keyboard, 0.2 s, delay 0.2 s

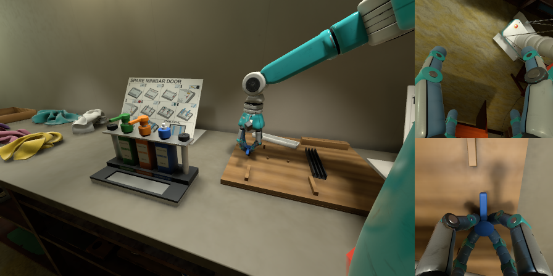R 147 257 518, 0 100 0, -41 0 91, 21, tips 0 -17 123, 17 0 123, 0 17 123, -17 0 123. L -403 -107 -118, 0 100 0, 70 0 71, 126, tips 0 73 123, 73 0 123, 0 -73 123, -73 0 123. Base. Head -46 23. Camera 1110, 0 39 92, 100 0 0

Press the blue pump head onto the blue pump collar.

R> a38 r28 s14 x15
